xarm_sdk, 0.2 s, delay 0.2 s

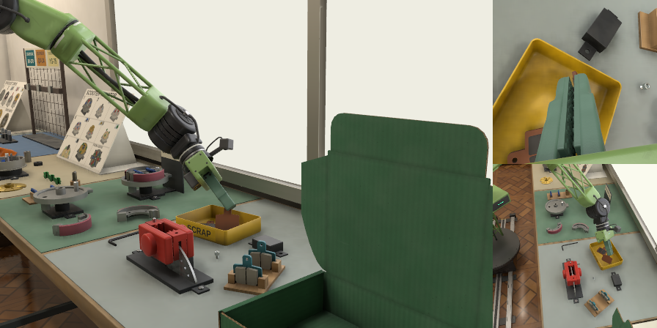R 1093 132 57, 63 -35 -69, 3 -88 47, 3. Base. Camera 1285 -922 395, -15 97 -21, 99 15 -2
arm.set_servo_cartesian([1093.0, 131.6, 57.2, 146.0, -33.1, 22.4])
arm.set_gripper_position(24)
base.move(0.0, 0.0, 0.0)

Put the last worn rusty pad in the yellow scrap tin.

arm.set_servo_cartesian([1093.3, 131.6, 44.0, 145.9, -33.1, 22.4])
arm.set_gripper_position(0)
base.move(0.0, -0.1, 0.0)
